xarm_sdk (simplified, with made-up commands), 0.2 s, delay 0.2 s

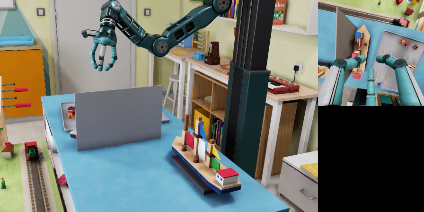R 623 171 301, 18 6 -98, -13 -99 -9, 32, tips 0 -24 153, 21 12 153, -21 12 152. Base. Camera 690 1544 624, -21 -92 -34, -98 21 3
arm.set_servo_cartesian([623.0, 170.9, 301.1, -174.8, -10.0, -8.6])
arm.set_gripper_position(181)
arm.move_thumb(0.0, -23.9, 152.5)
arm.move_index(20.6, 11.9, 152.6)
arm.move_middle(-21.2, 12.2, 152.4)
base.move(0.0, 0.0, 0.0)

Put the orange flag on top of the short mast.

arm.set_servo_cartesian([684.9, 86.6, 282.9, -172.7, -11.4, -21.8])
arm.move_thumb(0.0, -24.4, 152.5)
arm.move_index(20.0, 11.8, 152.5)
arm.move_middle(-21.5, 11.9, 152.4)
